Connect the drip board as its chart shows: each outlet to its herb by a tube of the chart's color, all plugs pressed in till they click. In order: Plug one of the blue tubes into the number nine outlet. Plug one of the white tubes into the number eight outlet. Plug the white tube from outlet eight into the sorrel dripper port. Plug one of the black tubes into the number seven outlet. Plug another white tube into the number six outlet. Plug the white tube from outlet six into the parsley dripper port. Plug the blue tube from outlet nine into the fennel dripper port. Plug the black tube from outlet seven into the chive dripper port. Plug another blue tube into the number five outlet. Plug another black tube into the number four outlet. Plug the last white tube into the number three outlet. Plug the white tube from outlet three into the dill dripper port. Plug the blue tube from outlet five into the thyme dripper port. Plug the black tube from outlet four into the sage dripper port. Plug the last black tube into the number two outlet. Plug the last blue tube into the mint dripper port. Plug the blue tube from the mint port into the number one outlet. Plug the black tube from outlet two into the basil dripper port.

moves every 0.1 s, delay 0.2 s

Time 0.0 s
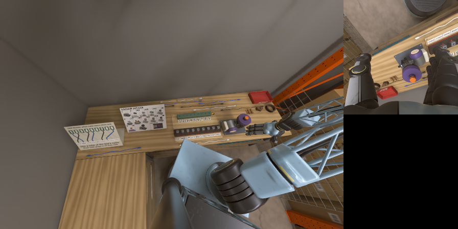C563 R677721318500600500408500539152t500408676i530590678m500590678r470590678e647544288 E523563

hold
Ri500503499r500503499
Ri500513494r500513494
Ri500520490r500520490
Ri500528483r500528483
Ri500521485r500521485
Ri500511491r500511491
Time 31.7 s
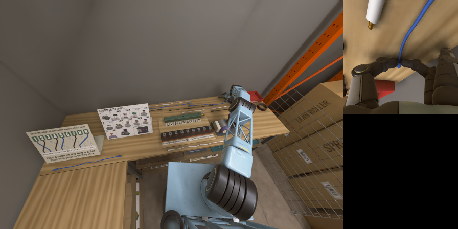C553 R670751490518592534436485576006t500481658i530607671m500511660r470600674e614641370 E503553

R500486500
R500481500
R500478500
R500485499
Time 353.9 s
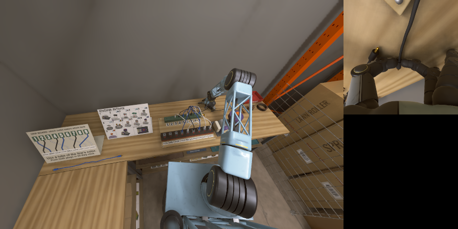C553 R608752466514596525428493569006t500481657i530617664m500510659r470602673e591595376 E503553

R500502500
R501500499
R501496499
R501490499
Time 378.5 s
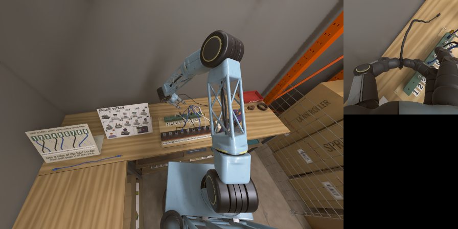C553 R508695441533573560572521434006t500485657i530594676m500514661r470595677e545552360 E503553

R477520488516498478500
R475523484515498478500
R473525480515499478500
R480528472512501482500
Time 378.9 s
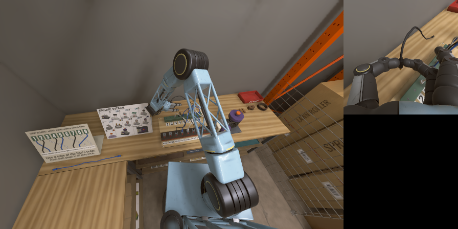C553 R499702437547546575581511442006t500485657i530594676m500514661r470595677e519569365 E503553

R491533465507504489500
R506533467503508495500t500514491m500478486r500499500
R518528477501513499500t500515490m500476485
R522521488501513500500t500514491i500499500m500479487
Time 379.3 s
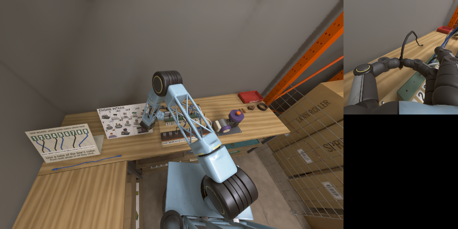C553 R491716424557521579581500441006t500485657i530594676m500514661r470595677e495595365 E503553

R521515495500508500500t500515490m500476485
R514509498500504500500t500512492i500499501m500481489r500499500
R506503500t500509494i500497502m500487492r500497501
Rt500508495i500498501m500488494r500499501
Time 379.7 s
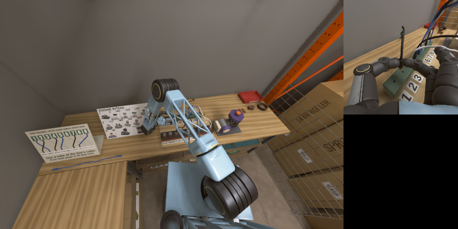C553 R499724419568520571572500431006t500485657i530593676m500514661r470593677e495602367 E503553

Ri500499500r500501500
R501499500i500502499
hold
hold
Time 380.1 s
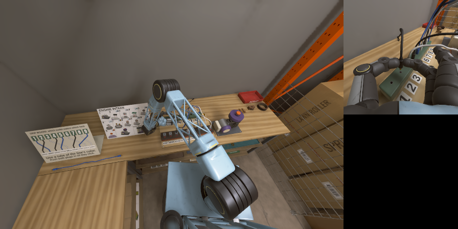C553 R500725419569520570571500430006t500485657i530591678m500514661r470592677e496603368 E503553

hold
Rr500501499
hold
hold
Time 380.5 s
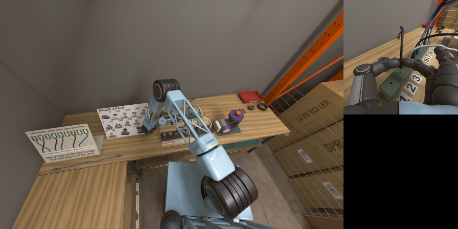C553 R501725419569520570571500430006t500485657i530593677m500514661r470593677e496603368 E503553

R500506499503500497500
R499511498505500494500
R499510498504500495500i500501499m500487493r500501500
R501506500m500489494
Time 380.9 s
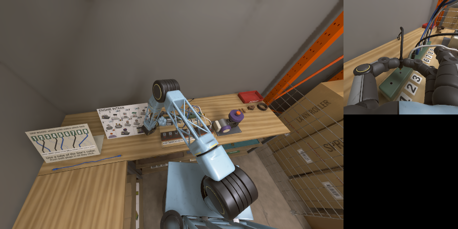C553 R500725419569518570571500430006t500485657i530593677m500514661r470594676e495605368 E503553

R502503501
R501503501
R500504500
R500503499
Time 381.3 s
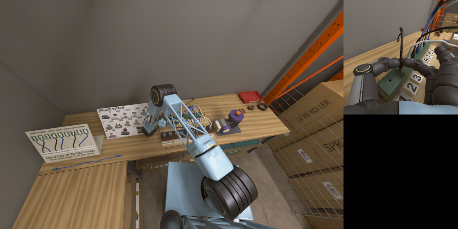C553 R500729418570513570571500430006t500485657i530594676m500514661r470595676e492611367 E503553

R500502500
hold
Rt500509494m500486492
Rt500511493m500483491
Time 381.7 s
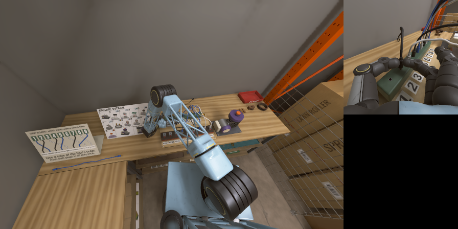C553 R501730419570513570571500430006t500485657i530594676m500514661r470595676e492612367 E503553

Rt500513491m500480487
R500503500t500515490m500477486
R500505499t500516489m500475484
R500507499
